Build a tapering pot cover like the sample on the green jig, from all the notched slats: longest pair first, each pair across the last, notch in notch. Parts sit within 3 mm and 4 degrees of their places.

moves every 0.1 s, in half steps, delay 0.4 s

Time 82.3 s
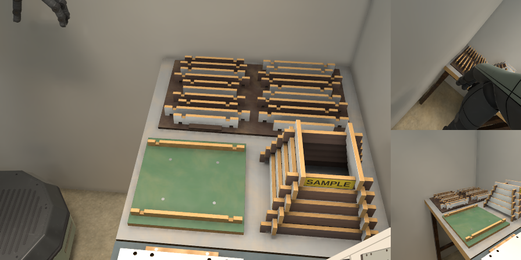C546 R385650509500600500600500500115t519487648i527625649m505626650r484626645e313656465

hold
Rm500498500
Ri497500500m500477498r500488501
Ri495500500m501448482r500451492
Ri493500499m502436455r502430465
Rm502454450r503441438
Rm502481465r503473445
Rr501495471
Rm500499493r500500491
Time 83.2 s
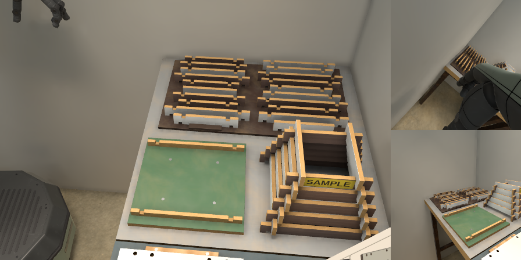C546 R385650509500600500600500500098t519487648i523624649m506584639r483591643e313656465

Ri500501500m500500494r500500498
R511496497t500503501i500497500m500500496
R528488492t500507501i500493500
R554492488t500510501i500491500
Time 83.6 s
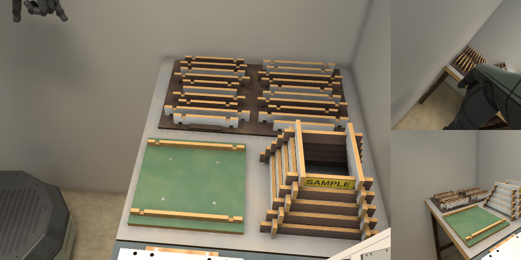C546 R385650509500600500600500500080t520487647i520621650m508553594r486548581e313656465

R581502484t500511500i500491500
R596510470t500510500i500490500
R596514455t500510500i500490500
R585516437t500510500i500489500
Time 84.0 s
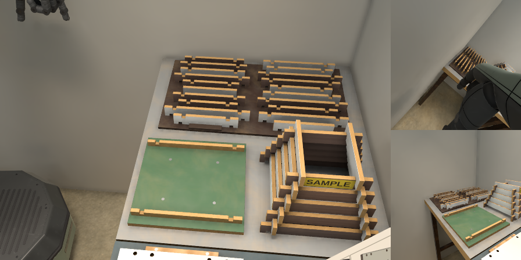C546 R392648508500600500600500500070t520494649i520613650m508553590r486548580e317656468

R570518420t500511500i500489500
R555520413t500511500i500489500
R543524413t500510500i500489500
R528530431t500510500i500490500
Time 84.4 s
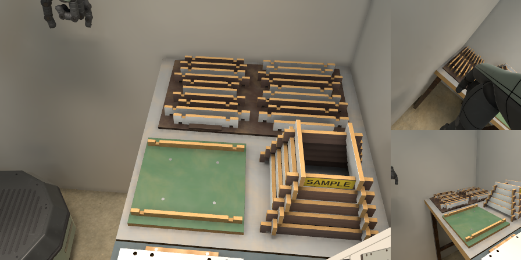C546 R412651498499600500600501501050t520507649i520601650m508553590r486548580e327654469

R515532461t499510500i500489500
R506524483t500510500i501489500
R501510496t500510500i501489500
Rt500510500i500494500
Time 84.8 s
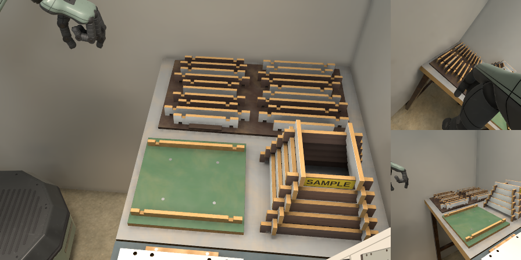C546 R423657480499600501600501501030t520520649i520587650m508553590r486548580e328654464

Rt500511500i500495500
Rt500501499i500497499
Rt500500499i500499500
Rt500502500i500499500
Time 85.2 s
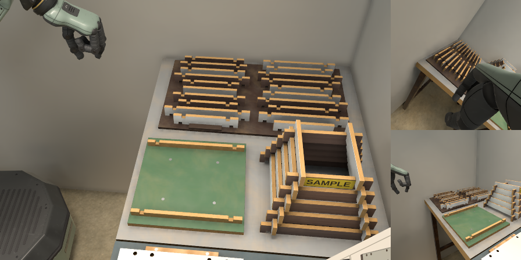C546 R424660478500600500600500500012t519532649i521574650m508553590r486548580e326655463

B500500495
B500500483
Ri500498500 B500500468
R501500496t500505499i501494499m500500498r500500498 B500500458
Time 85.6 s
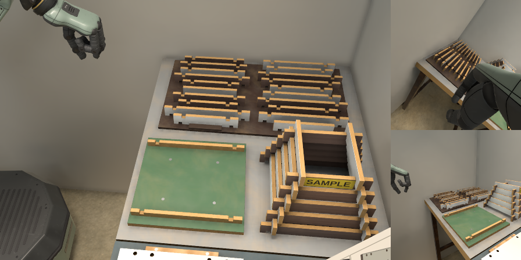C546 R424660478500600500600500500007t519536648i521572650m508553590r486548580e326655463

Rt500501500i500499500m500500499r500501500 B500500453
Rt500501500i500502500m500500501 B500500455
Rm500500501r500500501 B500500463
B500500476
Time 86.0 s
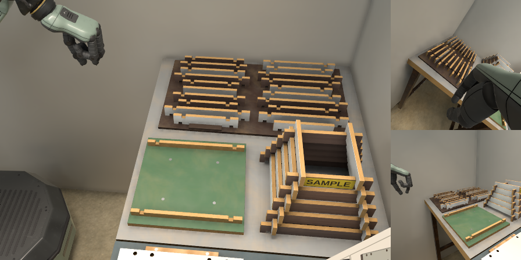C546 R425660469500600500600500493003t520539649i521570650m508553590r486548580e326655462

R499500502 B501500491
B505500500
B513500502
B521500501
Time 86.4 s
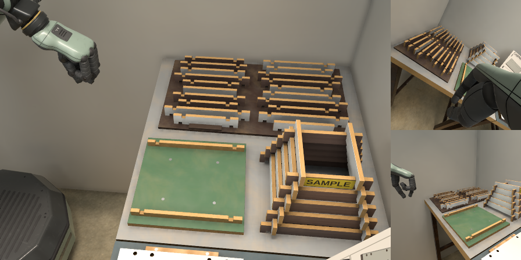C546 R424660450500600500598500480002t520541649i522571650m508553590r486549580e326655456

B529500500
R504502499 B536500500
B542500500
B548500499
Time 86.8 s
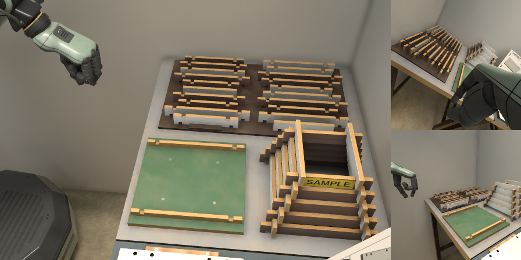C546 R429659450500600500598500480002t520541649i522571650m508553590r486548580e331655455

B553500499
B556500499
B558500500
B560500500
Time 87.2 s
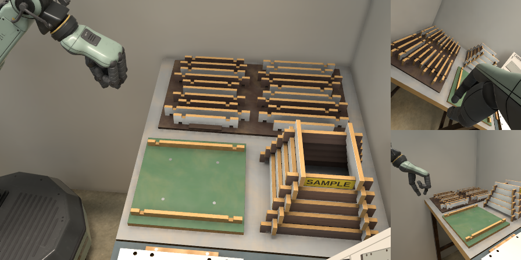C546 R447660446500600500598500480002t520541649i522571650m508553590r486548580e349655451

B561500499
B561500499
B559500499
B556500500
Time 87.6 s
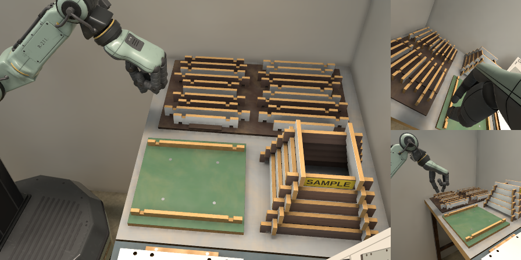C546 R473660441500600500598500480002t520541649i522571650m508553590r486548580e375655446

B552500500
B547500500
B541500499
B534500499
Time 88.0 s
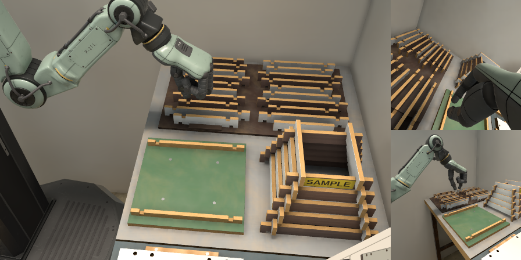C546 R500660435500600500598500480002t520541649i522571650m508553590r486548580e401655440

B527500500
B520500500
B513500500
B505500501
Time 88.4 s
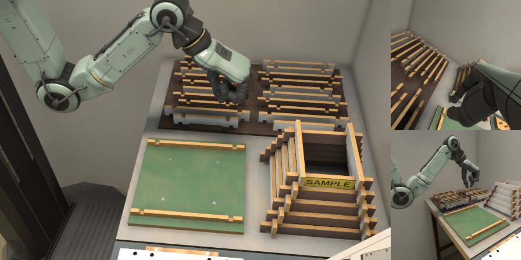C546 R518660431500600500598500480002t520541649i522571650m508553590r486548580e419655437

B500500506
B499500516
B500500527
R501502503 B500500536
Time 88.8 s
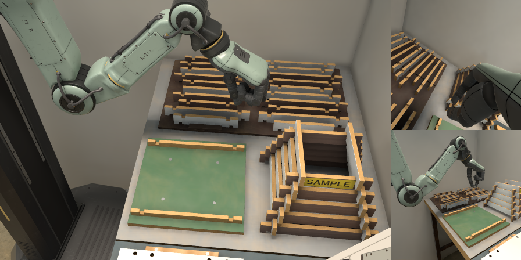C546 R524660430500600500598500480002t520541649i522571650m508553590r486548580e425655435

B500500544
B500500551
R499498502 B500500556
R499498502 B500500559
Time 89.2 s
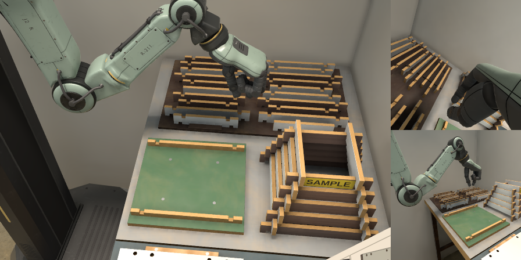C546 R524660440500600500599500487002t520541649i522571650m508553590r486548580e425655438

B500500561
B500500561
B500500559
B500500555
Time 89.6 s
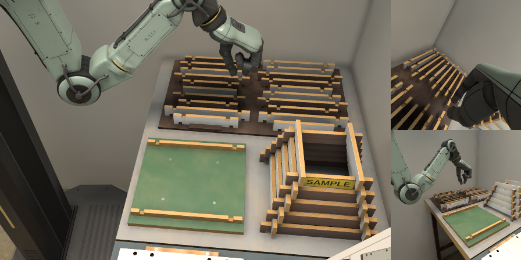C546 R522660461500600500600500502002t520541649i522571650m508553590r486548580e425655443

B500500550
B500500544
B500500535
B500500525
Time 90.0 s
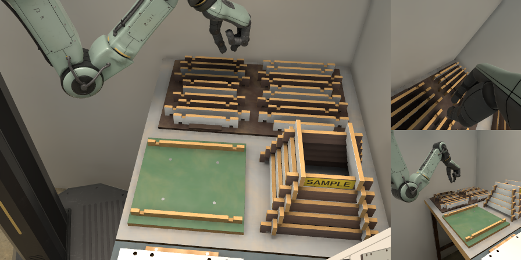C546 R516660486500600500598500521002t520541649i522571650m508553590r486548580e424655450

R501500498 B500500515
R501500496 B500500506
hold
hold
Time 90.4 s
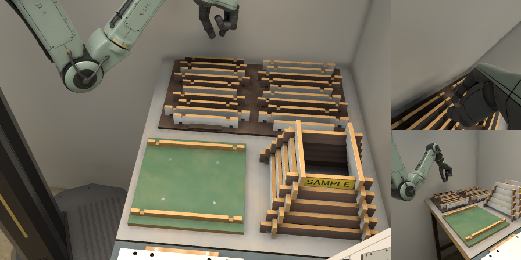C546 R509660502500600500594500533002t520541649i522571650m508553590r486548580e422655456

R503500499 B500500500
R520498496500494500500
R543498491498488499500
R568508484498476499500
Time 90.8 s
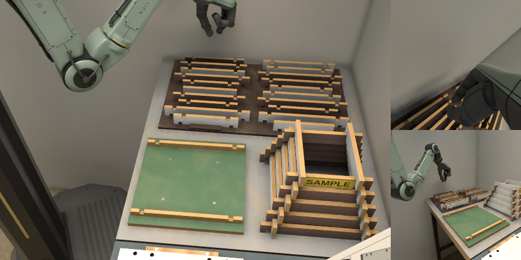C546 R509660503500600500594500534002t520541649i522571650m508553590r486548580e422655456

R590520481496464499500
R604526479497456497500
R604530479497450495500
R597528479497450495500
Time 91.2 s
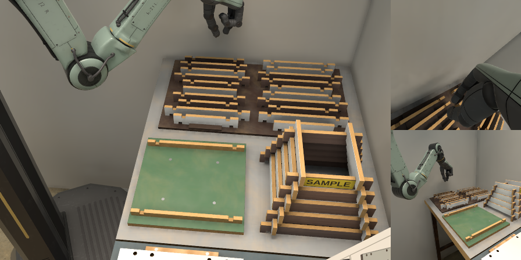C546 R517660502500600499590500544002t520541649i522571650m508553590r486548580e429653457

R590526481497452495500
R581526484498456493500
R572526485500462494500
R568524484499464496500
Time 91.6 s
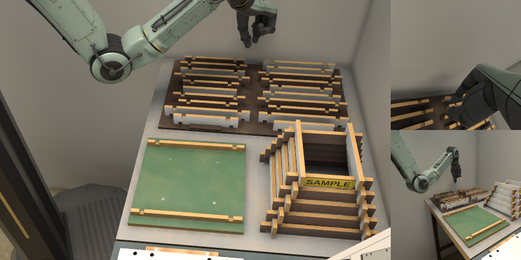C546 R538666498502600496571501570002t520541649i522571650m508553590r486548580e442649457

R564524485499468496500
R556526489499474496500
R554528490499478496500
R545530491499482496500
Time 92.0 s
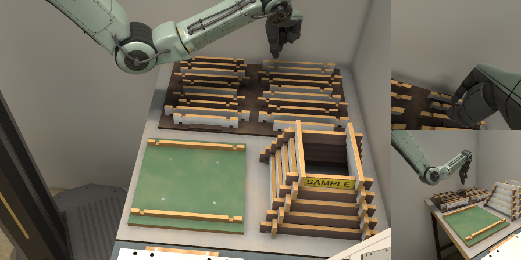C546 R557673494507600496541500591002t520541649i522571650m508553590r486548580e464638455

R529532495501488496500
R516526497501494498500
R505512497
R500502500
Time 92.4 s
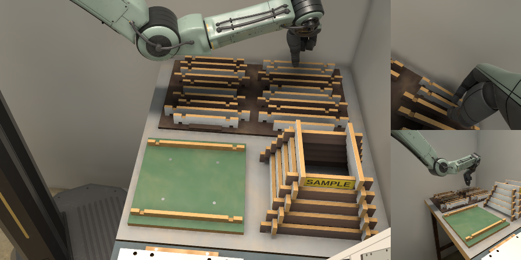C546 R569679491509600497525500597002t520541649i522571650m508553590r486548580e476628454

hold
hold
R500514500
R499530497
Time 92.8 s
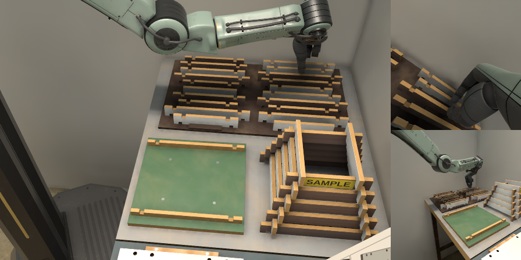C546 R571683491510599498522500598002t520541649i522571650m508553590r486548580e478625454

R499534497
R499528497
R501516498
hold
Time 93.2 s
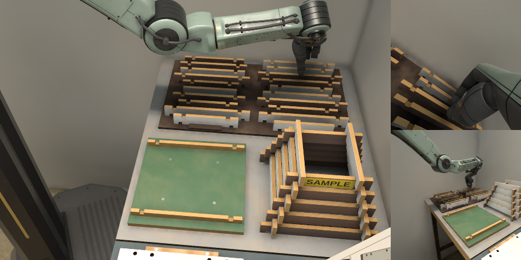C546 R571686491510599498522500598002t520541649i522571650m508553590r486548580e478625454

hold
R500500500t500502500i500499500
R500502500t500505500i500496500
Rt500505500
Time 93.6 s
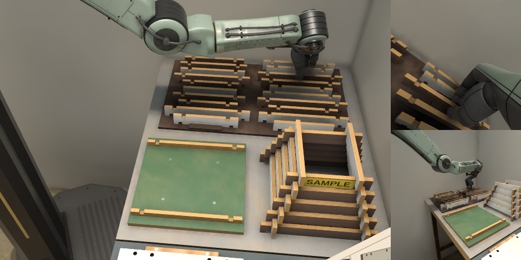C546 R571690490510599498522500598002t520541649i522571650m508553590r486548580e479625453

R500496500t500505500i501495500
R500476500t500503499i500497499
R496454499t500506497i501493497m500500497r500500497
R486444491500506500500t501510496i502490496m500499496r500500496
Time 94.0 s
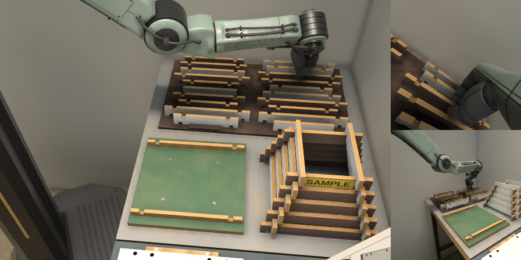C546 R571690490510599498522500598000t520544649i521569650m508553590r486548580e479625453

R474446483500514500500
R466452476500518500500m500500496r500500497
R455468469500524500500i501491497m500500496r500500497
R447486462501530503500m500500496r500500497
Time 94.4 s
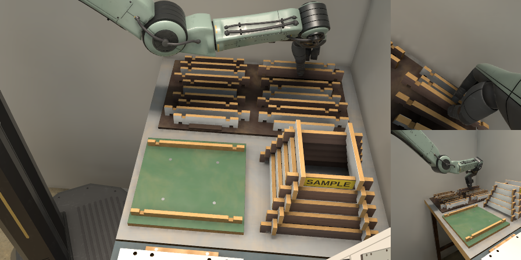C546 R570682489510599498524500597000t519544648i522568650m508553587r486548577e476628453

R441494460501532503500m500500496r500501497
R438494457500536500500m500500496r500501497
R433498453500544500500
R428500449502550501500m500500497r500501497
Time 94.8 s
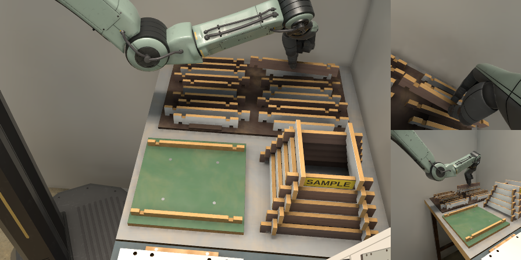C546 R561674482510599496541499591000t519545648i522568650m508552582r486548573e464638450

R425502444502556501500
R428502437500560500500m500501498r500501498
R432502432500560500500
R435502427500560500500t502509497m500501499r500501499
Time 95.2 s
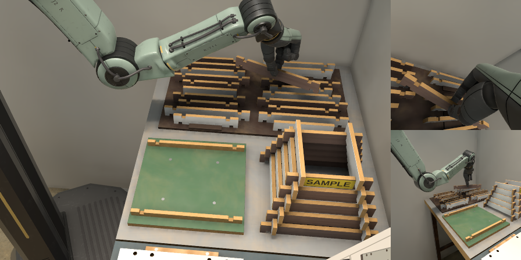C546 R546673472510599495569497573000t519545648i522568650m508552578r486550570e444649448

R442502420500560500500
R447502411498558499500
R453502399498558499500
R462502389498552499500
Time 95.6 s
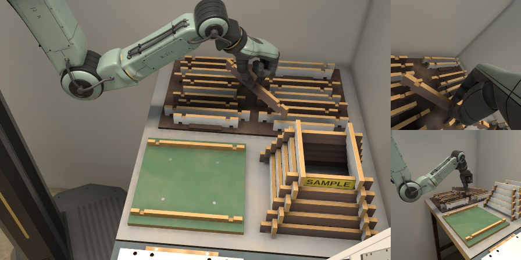C546 R531673457507599493594496534000t519545648i522568650m508553576r486551568e423655447

R474502384498540499500
R483504383497526501500
R488506381497512501500
R489512383
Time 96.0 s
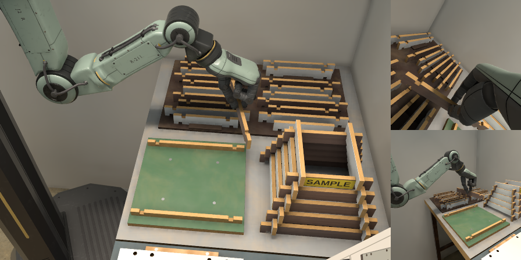C546 R520673435505599491600494492000t520545648i522568650m508554576r486551568e411656447

R491522392
R492530413
R496538455
R498536487
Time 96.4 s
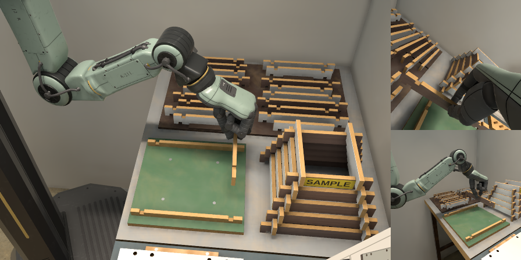C546 R517674409504599491598495481000t520545648i522568650m508554576r486551568e413656444

R499520497
R500504500498502499500
hold
hold
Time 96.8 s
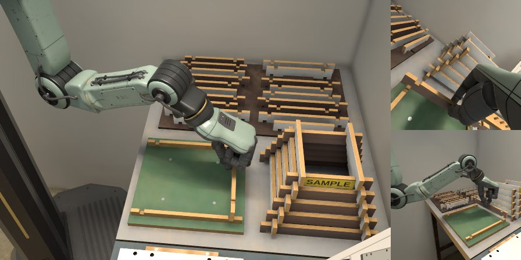C546 R516682397503599490598495481000t520545648i522568650m508554576r486551568e413656443

R499506504496500499500
R500514506494502500500
R501516504
R499516502498500499500
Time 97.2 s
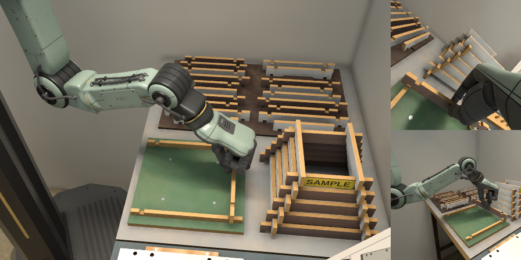C546 R516682397503599489598495480000t520545648i522568650m508554576r486551568e413656443

R498518499
R498518499
R500516500
R500514500
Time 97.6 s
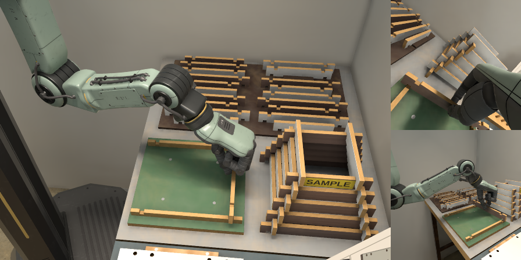C546 R516686397504599486598494479000t520545648i522568650m508554576r486551568e411656445

R500508500
hold
hold
Rt501505499i501495499
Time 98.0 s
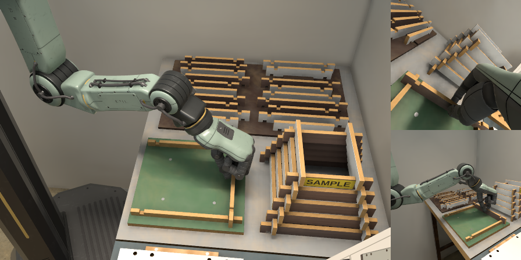C546 R516690397504599486598494480000t520545648i522568650m508554576r486551568e410656445

R500500500t500500501i500500501
Rt500499500i500501500
R500498500
R502478501500498500500t500500499
R504452506502492501500
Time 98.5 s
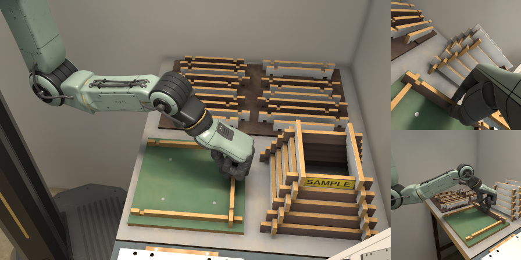C546 R516689397504599486598493480000t520544649i522568651m508554576r486551568e410656445

R512432529502480501500
R524428556504466501500t500499500i499501500m500500502r500498505
R536446583505452504500i499502500m500499509r500499506
R545472601505442504500t500498501m500499506r500499506
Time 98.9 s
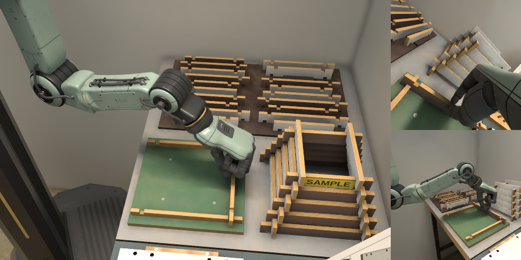C546 R517684398504599487598494482000t520543648i522569650m508554576r486551568e411656444

R552490605505440504500m500497506r500499506
R555498602507438504500m500498505r500499506
R560500593507436504500r500499504
R565500586505438504500
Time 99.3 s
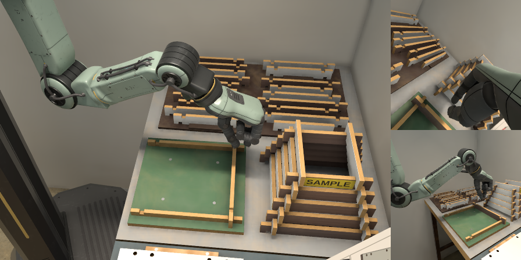C546 R524673415507599490599495516000t520542648i521571650m508553583r486550573e420655441

R572500578504440506500m500501502r500500501
R576500571504444506500r500500501
R573500561503452503500m500501501
R566500551503458503500m500501501
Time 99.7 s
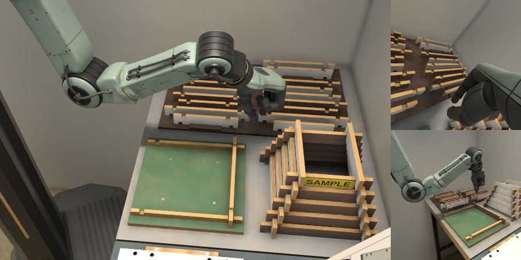C546 R537673436506600496580498560001t519541649i521571650m508550587r486549579e437651438

R563502546503462503500
R559508540502468501500
R550518535502474501500
R545526531502478501500
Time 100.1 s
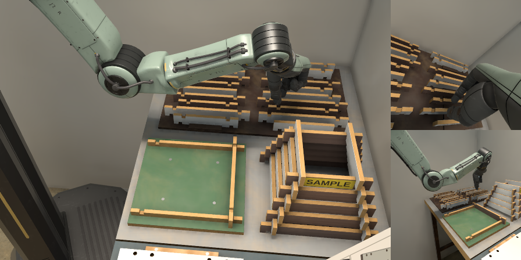C546 R552673450502600499552500585001t519541649i521571650m508552589r486549580e459641437

R541528528500478500500
R531532522500482500500
R517538514500488500500
R505530504501494498500
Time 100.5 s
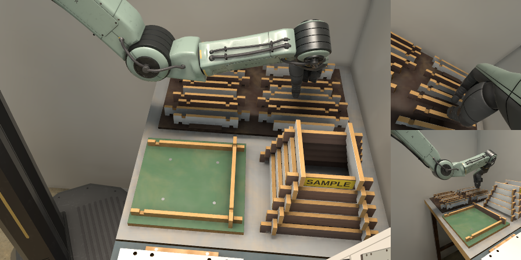C546 R563676457500600500534500594001t519541649i521571650m508552589r486549580e471632438

R500512500501498498500
R498502499
hold
hold
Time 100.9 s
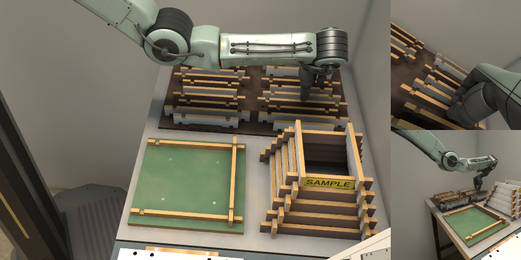C546 R568684462500600500522500597001t519541649i521571650m508552589r486549580e481622439

R500508500
R501520498
R501526498
R500524500
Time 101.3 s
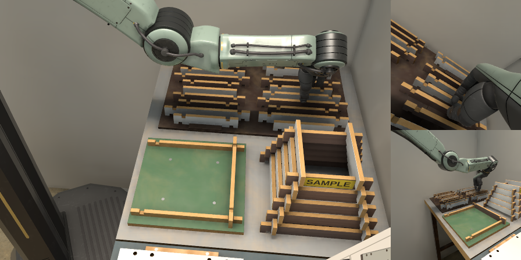C546 R568684462500600500522500598001t519541649i521571650m508552589r486549580e481622439

R500516500
hold
hold
hold
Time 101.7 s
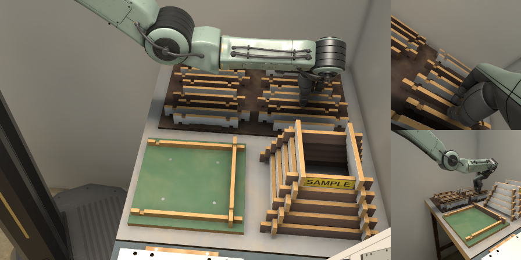C546 R568689461500600500522500597001t519541649i521571650m508552589r486549580e482622439

hold
R500502500t500501500
Rt500505500i500497500
Rt500506500i501496500
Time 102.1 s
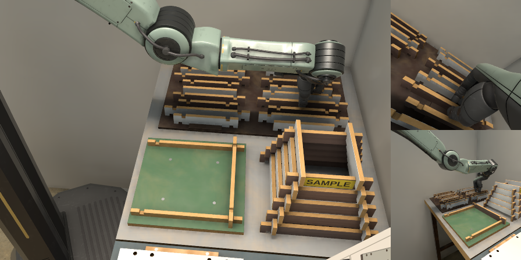C546 R568690461500600500522500597001t519541649i521571650m508552589r486549580e482621439

R500496500t500506500i501496500
R500476500t500503499i500498499
R496454499t501506498i501494498m500500498r500500498
R479444493t501509496i501490496m500499496r500500496
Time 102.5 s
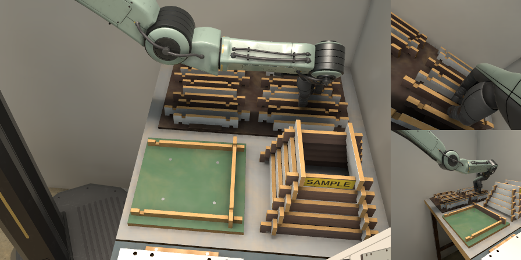C546 R568690461500600500522500597000t520544649i521569650m508552589r486549580e482621439

R461446490t501510496
R448454485t501510497i502489497m500500496r500500496
R433470478m500500496r500500497
R420484474m500500496r500500497
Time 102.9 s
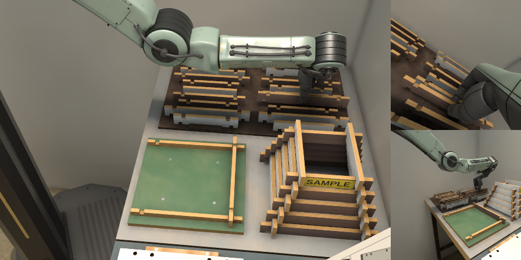C546 R566682461500600500522500597000t520545649i522569650m508552588r486549578e479625439

R410492473499502502500m500500496r500501497
R400494470499504502500
R398494465501512503500m500500496r500501497
R403496462501524503500
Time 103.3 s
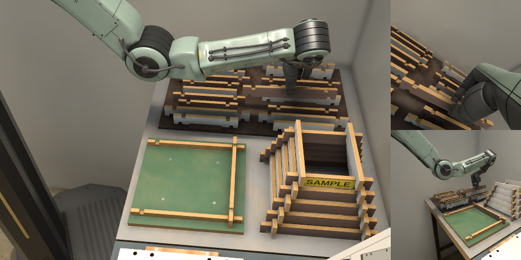C546 R552674456501600500523500597000t520545649i522568650m508552582r486549573e467635438

R407496462501534503500m500501497r500501497
R407496455501544503500
R403496450501554503500
R404496446501558503500m500501499r500501499
